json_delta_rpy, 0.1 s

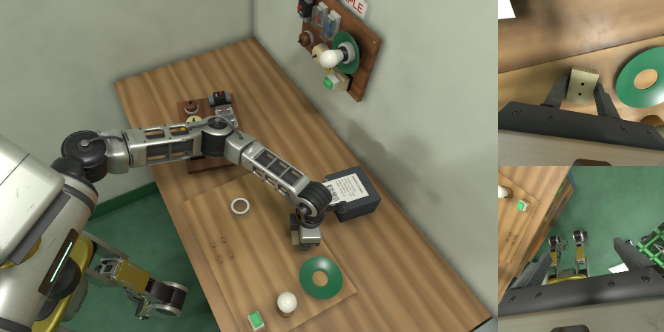R 352 -196 331, 0 0 -100, 0 -100 0, 110. L 544 267 23, 0 0 -100, 24 -97 0, 48. Base. Camera 499 -152 933, -13 55 -82, 98 22 -1

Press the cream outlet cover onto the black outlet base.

{"left": {"grip": 0.27}}
